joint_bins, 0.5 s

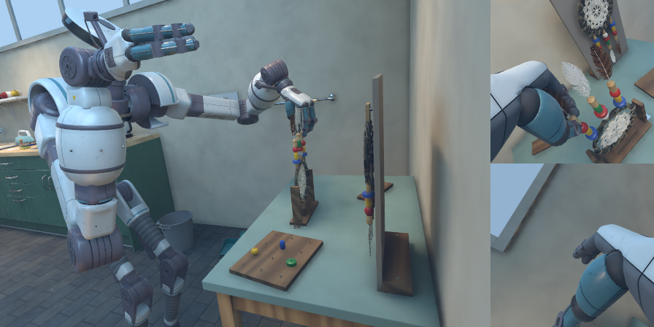R joints 68 14 4 132 19 -82 101, 740 -226 596, 73 68 3, 68 -72 -9, 119, tips 21 -14 152, 30 130 154, 6 130 155. L joints 73 66 -29 119 64 -80 30, 682 350 308, 2 -1 -100, -98 19 -2, 2, tips 22 -46 153, 29 -74 156, 6 -63 152. Torso joints 424. Base. Camera 1161 -660 501, -58 77 -25, 81 57 -13

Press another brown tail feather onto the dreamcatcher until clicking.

128 128 128 128 128 128 128 255 128 128 128 128 128 128 128 128 128 125 128 128 128 126 131 128 0 128 128 128 128 128 128 128 128 128 128 128 128 128
